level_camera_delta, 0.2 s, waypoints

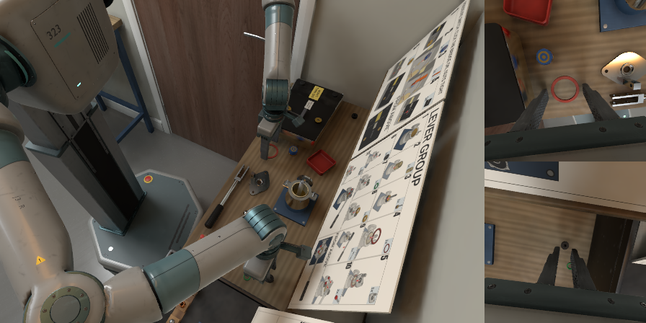R 67 832 220, 10 99 -6, -47 0 -88, 24. L 95 879 652, 0 100 0, -47 0 -88, 74. Base. Camera 903, 0 83 56, 100 0 0

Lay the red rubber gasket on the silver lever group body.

R500500500 L500512500500500500500 B500500500
